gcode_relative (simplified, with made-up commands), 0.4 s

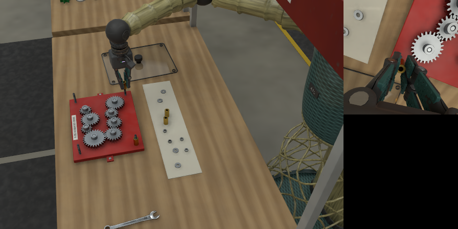R 823 -320 87, -1 1 -100, 99 12 -1, 12. Base. Camera 904 879 1090, -16 -69 -71, -98 22 0

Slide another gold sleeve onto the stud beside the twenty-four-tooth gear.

G91 G1 X0.1 Y0.5 Z-9.4 A0.0 B0.0 C0.0 S9.7
